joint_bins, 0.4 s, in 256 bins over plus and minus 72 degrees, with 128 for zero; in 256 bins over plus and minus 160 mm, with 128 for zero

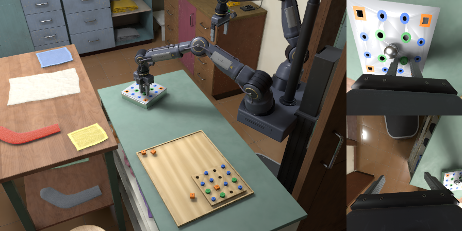R joints -33 32 5 75 -19 86 41, 446 -1 309, 0 0 -100, 0 100 0, 110. L joints 2 69 -59 42 36 75 62, 627 426 59, 0 0 -100, -99 -10 0, 32. Torso joints 562. Base. Camera -535 1451 1157, 52 -57 -64, -74 -67 -1

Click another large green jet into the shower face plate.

128 128 128 128 128 128 128 255 122 117 126 144 124 126 120 75 128 128 128 128
